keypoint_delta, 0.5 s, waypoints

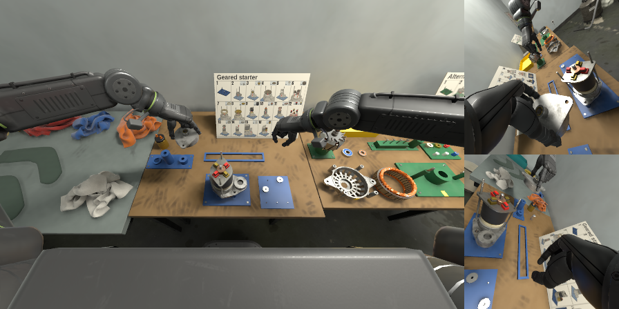R 161 408 324, 0 100 0, -82 0 58, 7, tips 12 26 104, 13 53 105, 6 37 62, -9 34 55, -18 33 50. L -148 378 333, -1 100 1, -97 0 -25, 50, tips 13 4 105, 12 -81 106, 5 -38 53, -9 -35 47, -18 -35 42. Base. Head 0 56. Camera 626, 0 83 56, 100 0 0

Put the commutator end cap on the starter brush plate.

R501501502496501503503501497t500501500i500500500m500500500r500500500l500500500 L501501502515499504485499497t500485502i500513502m500500500r500500500l500500500 B432476500 E500499
